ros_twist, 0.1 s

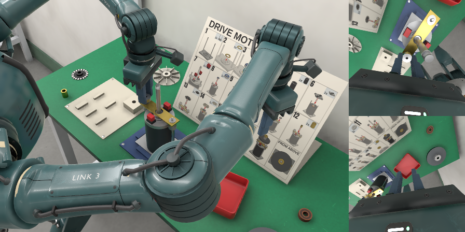R 559 -239 1046, -1 0 -100, 2 -100 0, 26. L 403 20 974, 0 0 -100, -78 -63 0, 23. Base. Camera 186 -603 1587, 30 62 -73, 90 -43 0

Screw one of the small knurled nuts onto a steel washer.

right_twist: {linear: {x: 0.000, y: 0.000, z: 0.000}, angular: {x: 0.00, y: 0.00, z: 0.00}}
right_gripper: {position: 0.026}
left_twist: {linear: {x: 0.000, y: 0.000, z: 0.000}, angular: {x: 0.04, y: 0.02, z: -2.15}}
left_gripper: {position: 0.000}
cmd_vel: {linear: {x: 0.000, y: 0.000}, angular: {z: 0.00}}
